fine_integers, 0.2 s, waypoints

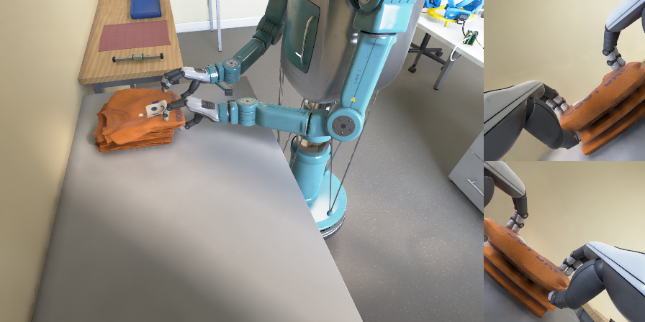R 533 -65 76, 80 14 -59, 59 5 81, 44, tips 15 18 124, 21 76 126, 4 77 125. L 539 87 78, 80 -14 -59, -59 5 -81, 45, tips 16 -16 124, 21 -76 125, 4 -76 125. Base. Camera 525 844 652, -18 -68 -72, -97 25 0
53302,-6500,7647,15858,17799,9491,4383,1522,1751,12436,2127,7612,12556,420,7657,12527,53921,8718,7773,-15762,17887,-9519,4464,1551,-1648,12405,2132,-7628,12548,422,-7595,12501,0,0,0

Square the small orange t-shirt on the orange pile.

53294,-6502,7641,15859,17800,9490,3371,1517,2270,12434,2127,7012,12556,419,7241,12527,53906,8692,7741,-15760,17889,-9518,3717,1548,-2000,12404,2133,-7211,12547,421,-7178,12500,-7,8,-1
